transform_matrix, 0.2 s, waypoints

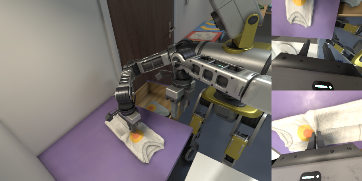R 458 -217 171, 0 1 -100, 1 -100 -1, 7. L 333 -53 301, 11 0 -99, -99 -1 -11, 44. Base. Camera 683 194 719, -46 -67 -58, -75 64 -15
right matrix: 1.000 0.009 -0.004 0.458 0.009 -1.000 0.006 -0.217 -0.004 -0.006 -1.000 0.171; gripper: 0.007
left matrix: 0.010 -0.994 0.105 0.333 -1.000 -0.010 0.004 -0.053 -0.003 -0.105 -0.994 0.301; gripper: 0.044
base: 0.000 0.000 0.000

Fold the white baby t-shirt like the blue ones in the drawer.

right matrix: 1.000 0.009 -0.003 0.458 0.009 -1.000 -0.003 -0.217 -0.003 0.003 -1.000 0.182; gripper: 0.002
